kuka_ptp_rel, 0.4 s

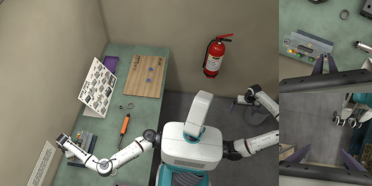R joints -16 128 24 112 -55 81 -148, 382 -337 218, 0 0 -100, 0 100 0, 128. L joints 82 140 -80 73 94 -97 54, -67 737 140, 0 0 -100, -87 -50 0, 18. Torso joints 303. Base. Camera -490 108 1600, 55 16 -82, 18 -98 -7

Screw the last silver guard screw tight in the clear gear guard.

L: PTP_REL {A1 -0.91, A2 0.02, A3 -0.60, A4 -0.28, A5 1.24, A6 0.83, A7 48.19}
